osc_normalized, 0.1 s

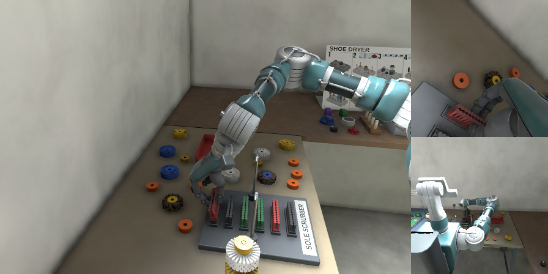R 557 -9 65, -25 -7 -97, 97 -8 -25, 11, tips 15 33 124, 24 59 125, 6 60 125, -10 42 56, -22 41 51. Base. Camera 501 574 538, 12 -88 -45, -99 -14 1

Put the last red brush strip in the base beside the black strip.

[-0.002, 0.002, -0.015, 0.000, 0.000, 0.000, 1.00, 0.000, 0.000, 0.000, 0.000, 0.000, 0.000, 0.000, 0.000, 0.000, 0.000, 0.000, 0.000, 0.000, 0.000, 0.000, 0.000, 0.000, 0.000]
